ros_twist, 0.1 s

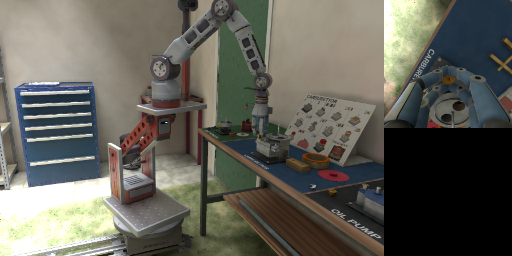R 689 221 105, 0 0 -100, -30 95 0, 0, tips 18 -5 146, 18 5 146, -18 6 146, -18 -4 146. Base. Camera 1515 -885 473, -75 62 -25, 63 77 1

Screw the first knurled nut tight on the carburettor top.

twist: {linear: {x: -0.001, y: -0.002, z: -0.004}, angular: {x: 0.00, y: 0.00, z: -2.32}}
gripper: {position: 0.000}
thumb: {thumb_x: 0.000, thumb_y: 0.000, thumb_z: 0.000}
index: {index_x: 0.000, index_y: 0.000, index_z: 0.000}
middle: {middle_x: 0.000, middle_y: 0.000, middle_z: 0.000}
ring: {ring_x: 0.000, ring_y: 0.000, ring_z: 0.000}
cmd_vel: {linear: {x: 0.000, y: 0.000}, angular: {z: 0.00}}
